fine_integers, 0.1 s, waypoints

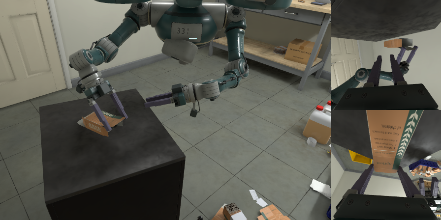R 478 -224 117, 28 49 -82, -86 51 1, 68. L 372 -126 135, 0 -95 -30, 100 -1 2, 24. Camera 1120 -28 608, -83 -4 -56, -7 100 3
47770,-22384,11732,-12855,22529,4068,6824,37219,-12604,13532,14477,14122,-10359,2400

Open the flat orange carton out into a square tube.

48941,-22837,7928,-10945,24023,3025,6621,37199,-12615,13518,14434,14234,-10347,2400
